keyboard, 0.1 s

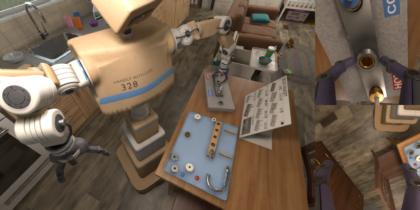R -247 499 173, 0 100 0, 83 0 56, 126, tips 0 -74 146, 0 74 147. L 483 830 963, 0 100 0, -95 0 30, 46, tips 0 32 146, 0 -31 146. Base. Camera 1663, -2 76 65, 100 2 0

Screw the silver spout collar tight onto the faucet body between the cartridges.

L> q11 x10
